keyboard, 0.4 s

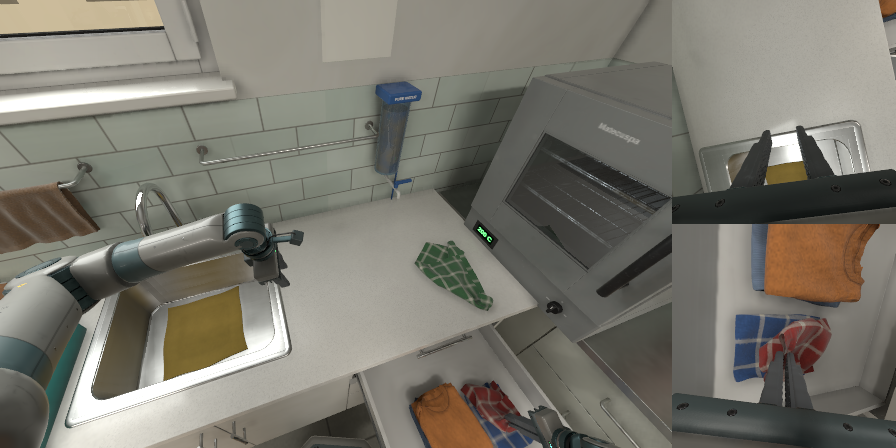R 532 978 136, -13 91 40, -27 -42 86, 5. L -144 597 402, 10 97 24, 22 21 -95, 40. Base. Head 3 45. Camera 1668, 0 71 71, 100 0 0

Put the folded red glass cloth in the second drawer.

R> d7 f17 s26 i1 x5
